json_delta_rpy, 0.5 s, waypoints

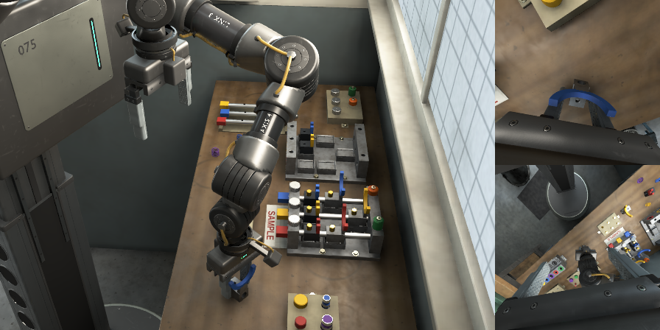R 312 42 406, 0 0 -100, 0 100 0, 110. L 443 59 22, -1 0 -100, -22 -98 0, 42. Base. Camera 875 -576 964, -42 65 -63, 84 54 0

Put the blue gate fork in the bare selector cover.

{"right": {"position": {"x": 0.2, "y": 0.2, "z": 0.4}, "rotation": {"roll": -0.5, "pitch": 0.0, "yaw": 0.0}}, "left": {"position": {"x": -0.3, "y": -0.2, "z": 0.1}, "rotation": {"roll": 0.4, "pitch": -0.2, "yaw": 0.7}, "grip": 0.00}}
